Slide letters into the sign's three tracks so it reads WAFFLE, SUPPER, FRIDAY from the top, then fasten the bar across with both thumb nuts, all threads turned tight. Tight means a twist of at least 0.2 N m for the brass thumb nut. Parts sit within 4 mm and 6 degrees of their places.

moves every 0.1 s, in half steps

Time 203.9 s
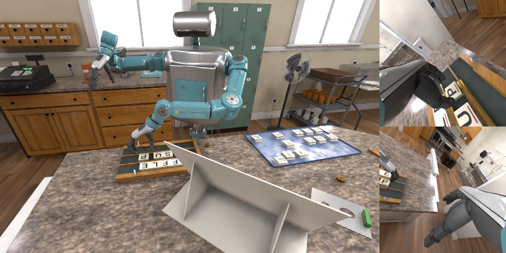C529 R392557467500600500458500409096t515488623i521606624m504606625e379548546 L447618411500600500598500518051t515487624i521420626m504420625e542571424

B475509529
B473510531
B483507520
hold
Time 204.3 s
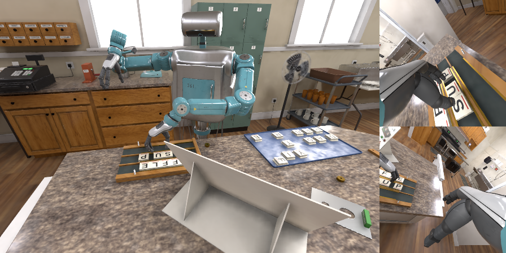C529 R406556466499600500466499406096t515488623i521606624m504606625e385548543 L465617414499600500597501526052t515487624i521420626m504420625e558571434

hold
hold
hold
hold
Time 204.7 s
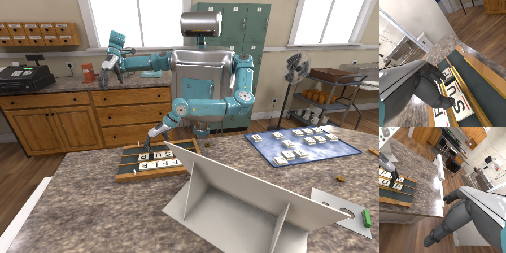C529 R405557465500600500466500406096t515488623i521606624m504606625e385548543 L463617413500600500597500526052t515487624i521420626m504420625e557571434

hold
hold
Le497514506
Le493534517
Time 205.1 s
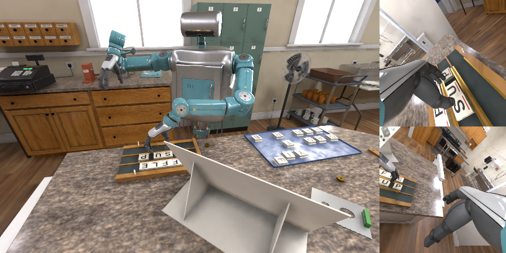C529 R405557465500600500466500406096t515488623i521606624m504606625e385548543 L463617413500600500597500526052t515487624i521420626m504420625e557572434

Le488546526
Le483546532
L500500500e480544533
Le476542535
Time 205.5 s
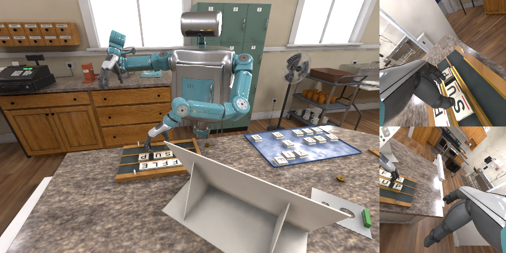C529 R405557465500600500466500406096t515488623i521606624m504606625e385547543 L463617413500600501597500526052t515487624i521420626m504420625e554582441

Le474540536
Le471534540
Le477524531
hold
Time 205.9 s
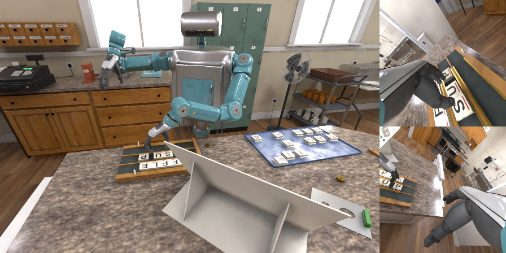C529 R405557465500600500466500406096t515488623i521606624m504606625e385547543 L463617413500600501597500526052t515487624i521420626m504420625e548589448

hold
hold
L521500506
L548500514e554518495
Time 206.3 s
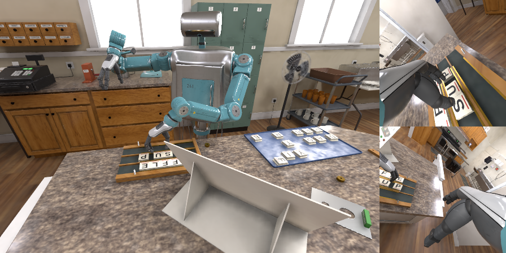C529 R405557465500600500466500406096t515488623i521606624m504606625e385548543 L465617413500600500597500526052t515487624i521420626m504420625e550590448

L579502525e583528499
L602504531500502500500e597538512
L614504535e604538523
L618504536
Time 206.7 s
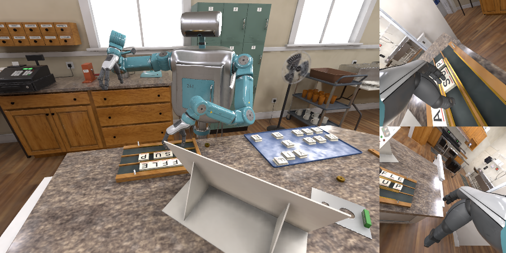C529 R405557465500600500466500406096t515488623i521606624m504606625e385548543 L485618419499600499597501525052t515487624i521420626m504420625e569597450

L618504536502502500500
L618504536
L616504535
L616504535502502498500
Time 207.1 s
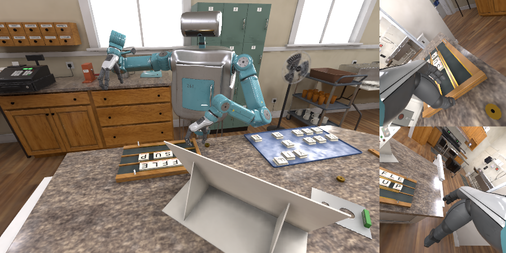C529 R405557465500600500466500406096t515488623i521606624m504606625e385547543 L510618427499600499597502524052t515487624i521420626m504420625e594600458

L618504536
L618504536
L618504536e617454568
L616504535500502500500e611440575
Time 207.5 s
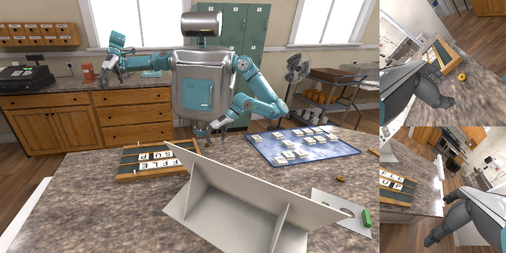C529 R405557465500600500466500406096t515488623i521606624m504606625e385547543 L535619434499600500597501524052t515487624i521420626m504420625e620593470

L610504534e603426576
L602504531e582430578
L600502531502502498500e547470599
L606502532e523496619
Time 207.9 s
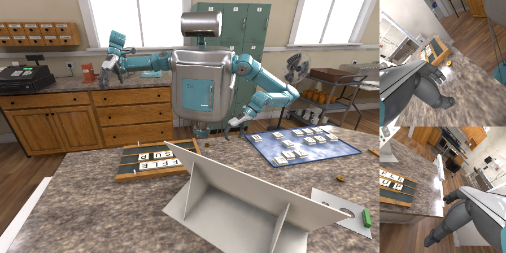C529 R405557465500600500466500406096t515488623i521606624m504606625e385548543 L558619441498600500598502522052t515487624i521420626m504420625e637581489

L614504535e510496621
L618506536500500498500e502492614
L618506534500502498500
L618506536
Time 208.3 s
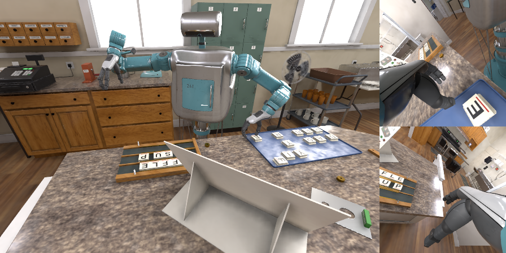C529 R405557465500600500466500406096t515488623i521606624m504606625e385548543 L583620448498600499598502521052t515487624i521420626m504420625e638580514

L618506536
L618504536e480500560
L616504535502502500500e477512541
L616506535
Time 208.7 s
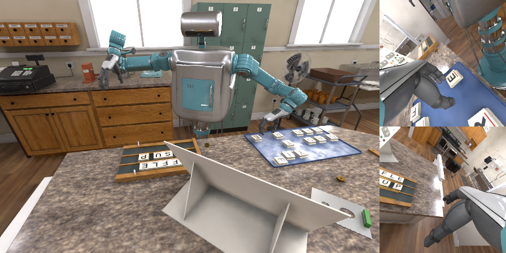C529 R405557465500600500466500406096t515488623i521606624m504606625e385548543 L608620455498600499598502520052t515487624i521420626m504420625e635579527

L616508535
L617506538
L617506538
L615506537500502498500
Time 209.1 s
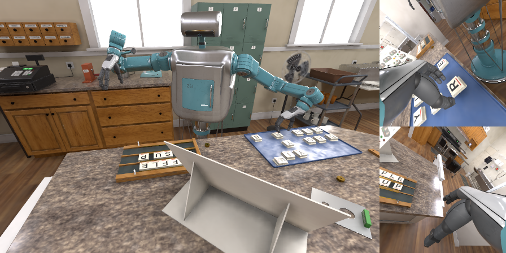C529 R405557465500600500466500406096t515488623i521606624m504606625e385548543 L633621462498600499598502520052t515487624i521420626m504420625e635576529

L615506537
L615506537
L615508537502500500500
L615508537
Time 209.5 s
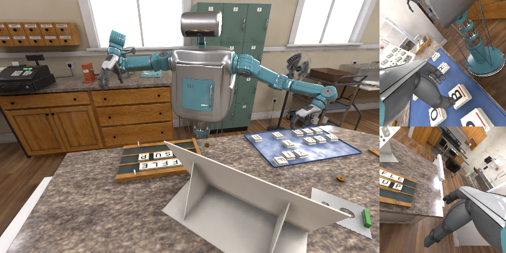C529 R405557465500600500466500406096t515488623i521606624m504606625e385548543 L655622469498600499598502519052t515487624i521420626m504420625e640571524

L600506533
L573504526502500498500
L542504517
L517504509
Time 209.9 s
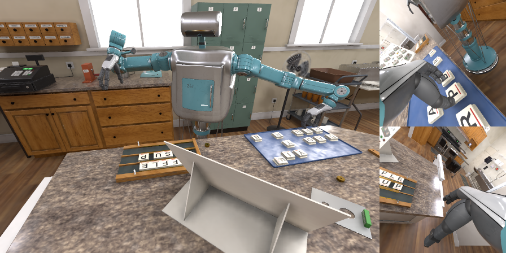C529 R405557465500600500466500406096t515488623i521606624m504606625e385548543 L674622474498600499598503518052t515487624i521420626m504420625e644566515

hold
hold
hold
hold
hold
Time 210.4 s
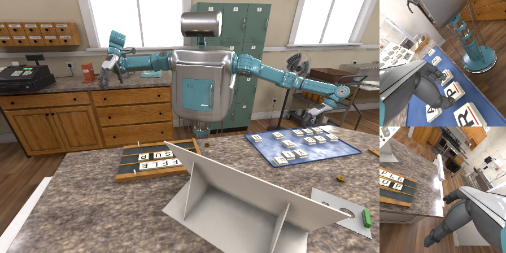C529 R405557465500600500466500406096t515488623i521606624m504606625e385548543 L675622475498600499598502518052t515487624i521420626m504420625e644566514

L498516500
L496532499
L498536500
L500532500t500497500i500503500m500503500
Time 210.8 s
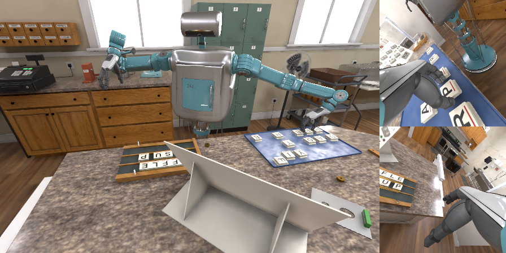C529 R405557465500600500466500406096t515488623i521606624m504606625e385548543 L674629475498600500598502518051t515487624i521420626m504420625e644568513

L500524500t500495500i500505500m500505500
L500514500t500495500i500505500m500505500
L500506500t500495500i500505500m500505500
L500506500t500500499i500501500m500501500
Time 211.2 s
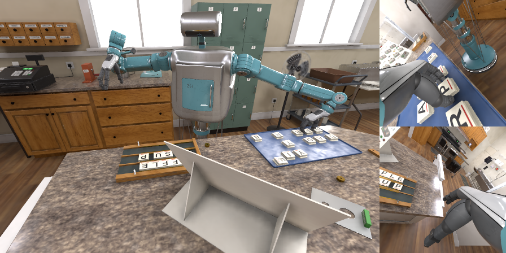C529 R405557465500600500466500406096t515488623i521606624m504606625e385548543 L674631475498600499598502518042t515482625i521426626m504426625e643569512

Lt501488498i500507499m500503499
L500502500t502477495i500514497m500506498
L500490502t502471492i500518495m501508497
L498478500t502475494i499516496
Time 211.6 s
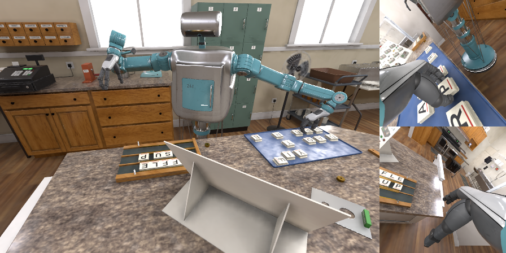C529 R405557465500600500466500406096t515488623i521606624m504606625e385548543 L674630475498600500598502518038t515480624i522427625m504426625e643569513

L490462496t501477495m500509498e503484519
L477456492t501479496i499515497m500508499e499486530
L446468481t501481496i500513497m500507499e489502543
L414484470t501484497i500510498m500505499
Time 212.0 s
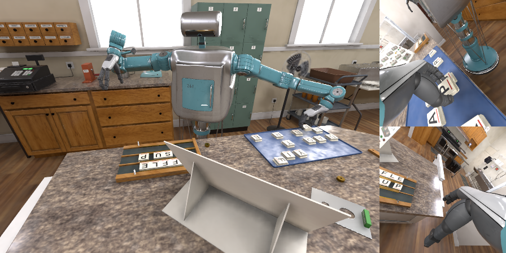C529 R405557465500600500466500406096t515488623i521606624m504606625e385548543 L666622472499600500598501518039t515481624i521427625m504427625e643568519

L397492463500500500500t501488498i500508499m500504499
L391494460t501490498i500507499m500503499
L387496459t501491499i500506499
L387498459t501492499i500505499
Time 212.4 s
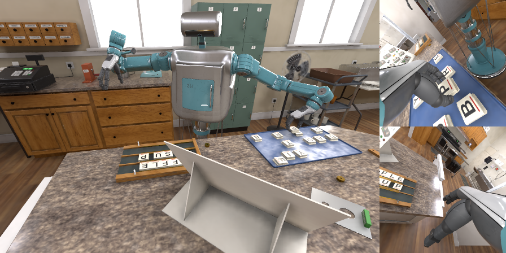C529 R405557465500600500466500406096t515488623i521606624m504606625e385548543 L646621465500600500598500518040t515481624i521427626m504426625e638573527

L387498459500500500500t501491499i499506499
L393498460t501489498
L414498468i500507499e497510491
L441498476
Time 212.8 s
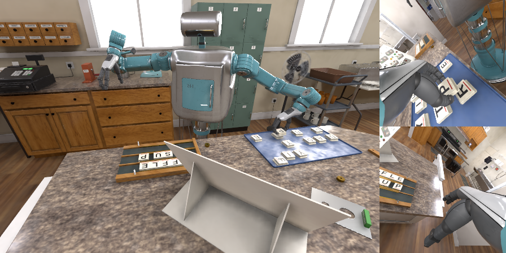C529 R405557465500600500466500406096t515488623i521606624m504606625e385547543 L624621457501600500598499518040t516481624i521427626m504426625e636577526

L469500489t500488498i500508498m500504499
L488500496
hold
Lt501487498
Lt501486498i499509499m500505499 B500499500
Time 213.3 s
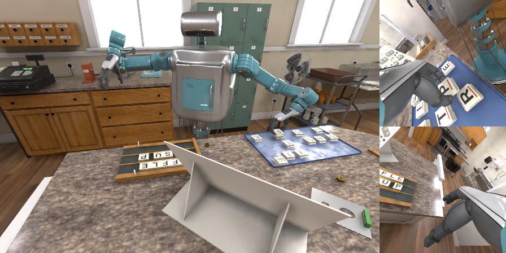C529 R405557465500600500466500406096t515488623i521606624m504606625e385547543 L619621456500600500598500518039t515481624i521427625m504426625e636577526

B501491500
B501477500
Lt501487498i500509498 B501462500
Lt501489498i500508498m501504499 B502452500
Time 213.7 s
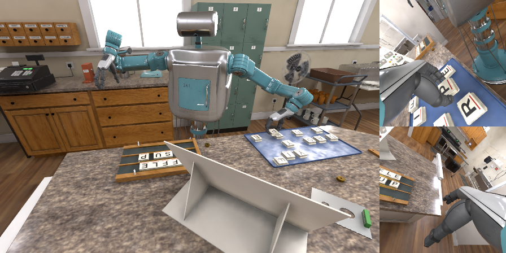C529 R397557467500600500466500406096t515488623i521606624m504606625e376547546 L611621458499600500598501518039t515481624i521427626m504427625e627578528

Lt501490498i500507498m501503499 B502448500
Lt501491498i500506499 B502452500
Lt501489498m500503499 B502462500
Lt501486498i500508499m500504499 B501477500
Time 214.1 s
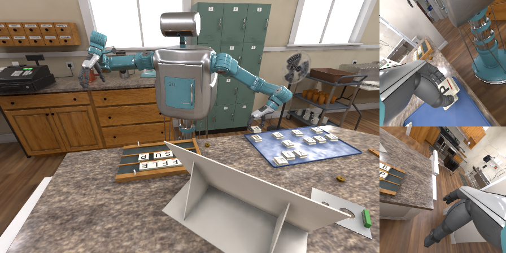C529 R375557474500600500466500406096t515488623i521606624m504606625e356547552 L590620465500600500598500518040t515481624i521427625m504426625e607578535

Lt501484497i500510498m500505499
hold
Lt501485498
Lt501486498
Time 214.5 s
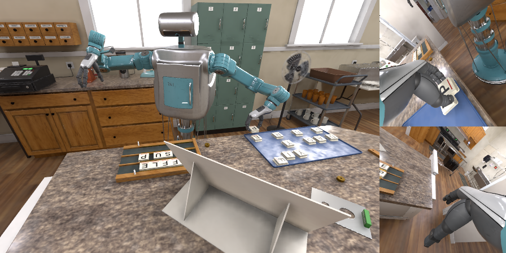C529 R375557474500600500466500406096t515488623i521606624m504606625e355547553 L590621465499600500598500518039t515481624i521427625m504426625e605577535

hold
Lt501487498i499508499m500504499
Lt501488498
Lt501489498i499507499
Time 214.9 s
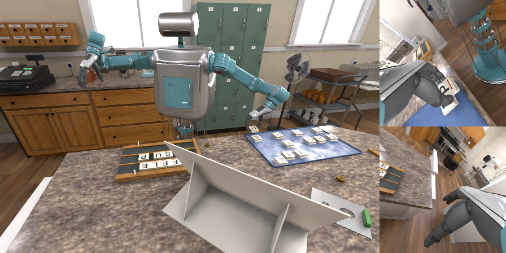C529 R375557474500600500466500406096t515488623i521606624m504606625e355547553 L589621465500600500598500518039t515481624i521427626m504427625e605577535

Lt501490498
Lm500503499
Li500506499
L485500493i500507498
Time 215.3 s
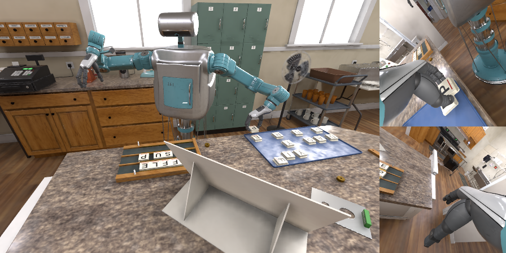C529 R374557474500600500466500406096t515488623i521606624m504606625e355547553 L589621465500600500598500518040t516481624i521427626m504427625e605577535

L462500486t500488498i500508498m500504499
L429498474498500500500t501487498
L403498464t501485498i500509499m500505499
L387498459498500500500t501484497i500510498
